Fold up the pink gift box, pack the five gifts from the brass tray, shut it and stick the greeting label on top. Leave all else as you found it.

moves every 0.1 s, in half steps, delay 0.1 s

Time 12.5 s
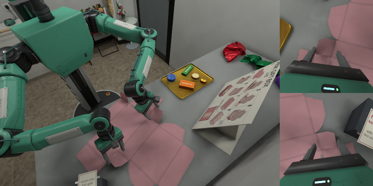C551 R461667289510592462431479430071e365624294 L508667345539592496442521421071e507608438

R485518490520490481500 L509518517478510518500
R483524486520492481500 L513526523478508518500
R483528486521492483500 L513528523478508518500
R496514502522490482500 L498516506477510520500
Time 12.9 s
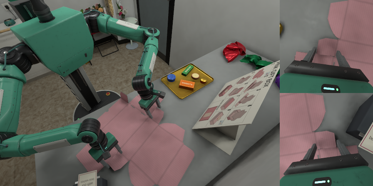C551 R458672286524595478435499424071e352627292 L511672349526594480436502423071e511614452

R511490521520490481500 L482494484478510518500
R519462528508496493500 L477464477492504507500e500488484
R520446526492504507496 L477444477508496493496
R530442536489504507500 L469440465510496490500
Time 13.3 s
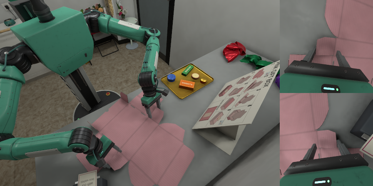C551 R459671288534594491439514422072e348628292 L509672348515593468433486428072e512617458

R535450543493502505481 L464450459507498495480
R540462549499500502500 L459462455500500500500
R543476555505498497476e552508515 L454478451495502503476
R542504553513494490500 L458504454488506509500
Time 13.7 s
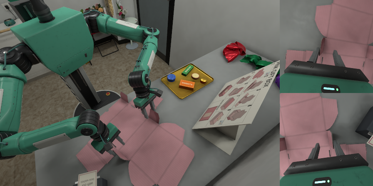C551 R467661297531594486438508422048e359624292 L502661339519594472433491426048e509611445

R538528548518492484491 L461528456483508515491
R529550538518492484500 L469550465479508517500
R523556529517492485500 L479558475480508515500e491550508
R512538517510494490500 L489540489488506509500
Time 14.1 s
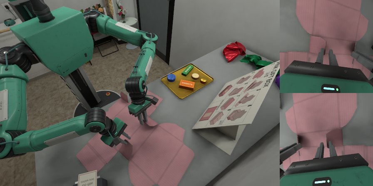C551 R475666306540592498443523421018e362631296 L493666329508592461431477431018e506618442

R503510505504498495500
hold
R497498500
hold
